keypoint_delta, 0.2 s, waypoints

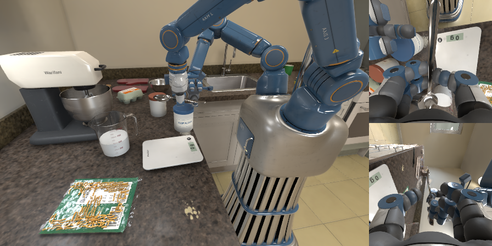R 44 236 639, 4 0 -100, 0 -100 0, 30, tips 0 -27 116, 15 25 117, -15 26 117. L -18 230 578, 3 97 25, 10 24 -97, 2, tips 0 13 106, 15 -12 109, -15 -11 109. Camera 1343, 0 50 87, 100 0 0

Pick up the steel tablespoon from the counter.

R500500484500489500500509500t500505500i500495500m500495500 L494498504509500494507504485t500497498i499504498m500503498
